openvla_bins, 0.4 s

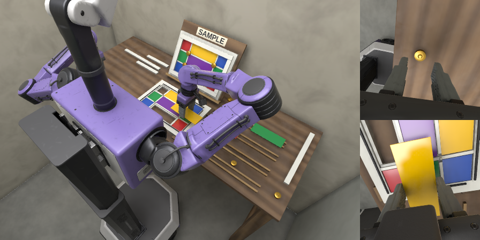R 30 -41 982, -5 63 78, 65 -57 50, 54. L -436 -251 1153, 0 62 79, 63 -61 48, 41. Base. Camera 819, 0 -62 -79

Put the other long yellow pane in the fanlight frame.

69 123 146 127 124 128 120 128 128 128 128 128 128 112 128 128 128
